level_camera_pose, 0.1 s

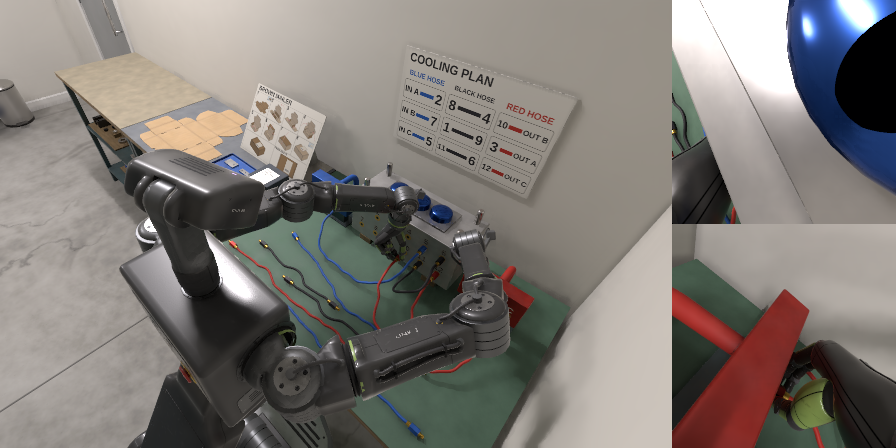R 411 834 530, -5 100 5, 73 7 -68, 10, tips 14 37 124, 24 64 125, 7 60 125, -10 43 56, -22 42 50. L 212 849 727, 38 85 -37, 68 -53 -51, 9, tips 14 -35 124, 25 -60 126, 6 -59 125, -10 -42 56, -22 -42 51. Base. Camera 922, 1 70 71, 100 -2 0
R603708383495600505573507432010t500500500i500500500m500500500r500500500l500500500 L553712432538585463568447449009t500500500i500500500m500500500r500500500l500500500 B500500500

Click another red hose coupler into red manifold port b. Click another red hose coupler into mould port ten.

R603708383495600505573507432000t504527488i498486495m499488495r500499500 L554712432539585464568447449000t505472488i496516494m499513494r499500501l501501501
